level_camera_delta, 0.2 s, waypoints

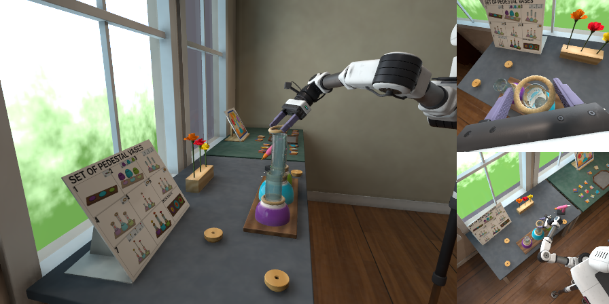R 189 167 1002, -69 69 -22, -31 0 95, 80. Base. Camera 1255, 0 26 97, 100 0 0

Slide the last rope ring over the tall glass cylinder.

R498508498499500503495
